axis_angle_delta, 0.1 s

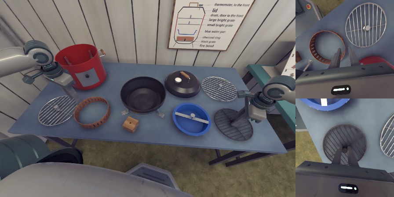R 522 -339 29, 0 0 -100, 98 -17 0, 21. L 384 502 99, 0 0 -100, 18 98 0, 30. Camera 126 22 583, 59 17 -79, 28 -96 0

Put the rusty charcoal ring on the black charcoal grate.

right position: 0.0 1.3 4.8; rotation: -0.01 0.04 -1.00 1.5; gripper: 0.0
left position: 0.0 0.0 0.0; rotation: -0.86 -0.49 0.11 0.1
